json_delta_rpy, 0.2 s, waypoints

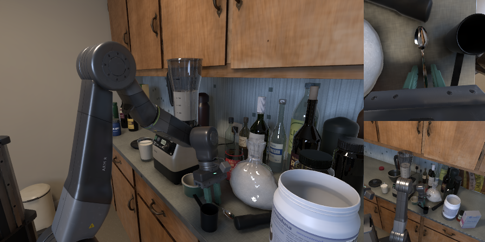R 379 282 14, 15 -15 -98, -71 -70 0, 28. Camera 384 -287 450, -18 95 -25, 98 18 -3

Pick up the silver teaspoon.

{"arm": {"position": {"x": -0.4, "y": 0.1, "z": -2.0}, "rotation": {"roll": -0.1, "pitch": 0.0, "yaw": 0.1}, "grip": 0.19}}
